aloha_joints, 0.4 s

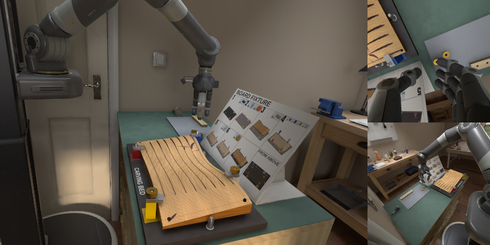R joints 49 50 44 89 -58 67 -65, 634 -206 140, 0 0 -100, 59 81 0, 35, tips 0 -30 175, 30 28 178, 0 28 178, -30 27 178. Torso joints 855. Base. Camera 71 -995 407, 49 81 -32, 87 -49 9
[0.860, 0.879, 0.772, 1.560, -1.020, 1.167, -1.132, 0.23, 0.000, -0.030, 0.175, 0.030, 0.028, 0.178, 0.000, 0.028, 0.178, -0.030, 0.027, 0.178, 0.855, 0.000, 0.000, 0.000]

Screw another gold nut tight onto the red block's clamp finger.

[0.721, 0.949, 0.728, 1.558, -1.037, 1.084, -0.966, 0.23, 0.000, -0.030, 0.175, 0.030, 0.028, 0.178, 0.000, 0.028, 0.178, -0.030, 0.028, 0.178, 0.855, 0.000, 0.000, 0.000]
